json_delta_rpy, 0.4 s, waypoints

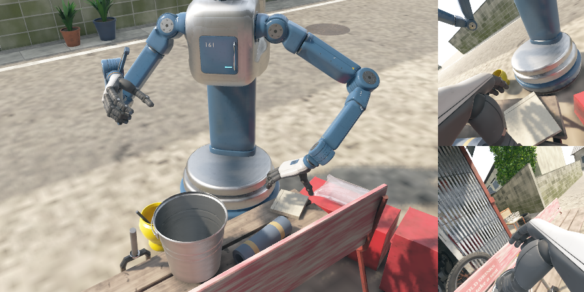R 697 -186 987, 31 85 -43, 95 -28 14, 95, tips 22 8 177, 30 124 178, 6 125 178, -18 126 173, -39 128 155. L 426 377 476, -1 0 -100, 26 97 0, 136, tips 22 29 167, 30 -161 169, 6 -162 170, -18 -162 165, -40 -158 138. Camera 1854 382 1591, -83 -20 -53, -21 98 -4

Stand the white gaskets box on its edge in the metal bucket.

{"right": {"position": {"x": -0.8, "y": 7.1, "z": 0.1}, "rotation": {"roll": -1.1, "pitch": -2.5, "yaw": 3.1}, "grip": 0.65, "thumb": {"thumb_x": 0.0, "thumb_y": 4.2, "thumb_z": 0.0}, "index": {"index_x": 0.0, "index_y": -1.8, "index_z": 0.0}, "middle": {"middle_x": 0.0, "middle_y": -2.8, "middle_z": 0.0}, "ring": {"ring_x": 0.0, "ring_y": -2.1, "ring_z": 0.0}, "little": {"little_x": -0.3, "little_y": -0.3, "little_z": -0.2}}, "left": {"position": {"x": -0.1, "y": -0.4, "z": -8.1}, "rotation": {"roll": 0.1, "pitch": -0.3, "yaw": -0.1}, "thumb": {"thumb_x": 0.1, "thumb_y": -0.2, "thumb_z": -0.1}, "index": {"index_x": 0.1, "index_y": 1.1, "index_z": 0.7}, "middle": {"middle_x": 0.0, "middle_y": 1.1, "middle_z": 0.7}, "ring": {"ring_x": 0.0, "ring_y": 1.1, "ring_z": 0.7}, "little": {"little_x": 0.0, "little_y": 0.6, "little_z": 0.5}}}
